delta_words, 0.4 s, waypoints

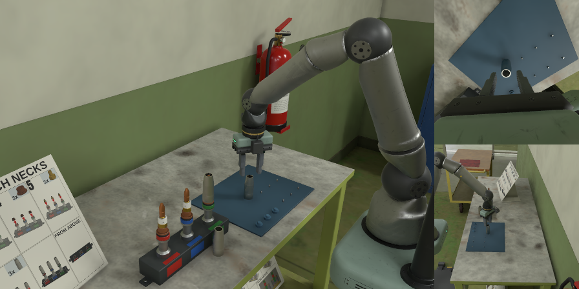R 117 603 1118, 0 100 0, 95 0 31, 44. Base. Camera 1525, 1 42 91, 100 -2 0

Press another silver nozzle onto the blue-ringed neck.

R left 1 down 56 tipaway 0 B500500500
